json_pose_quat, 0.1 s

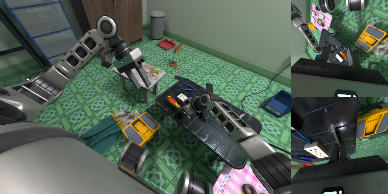R 543 1 318, 19 43 -89, -91 41 0, 4. L 378 181 593, -9 -59 -80, 11 79 -60, 51. Base. Head 26 51. Camera 109 34 890, 57 28 -77, 45 -90 0
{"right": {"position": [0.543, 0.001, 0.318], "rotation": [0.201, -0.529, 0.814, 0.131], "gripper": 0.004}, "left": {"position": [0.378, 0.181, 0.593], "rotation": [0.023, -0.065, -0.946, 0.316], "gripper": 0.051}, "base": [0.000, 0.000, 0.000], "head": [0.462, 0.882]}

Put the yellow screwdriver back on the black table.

{"right": {"position": [0.543, 0.001, 0.315], "rotation": [0.201, -0.529, 0.814, 0.132], "gripper": 0.000}, "head": [0.459, 0.882]}
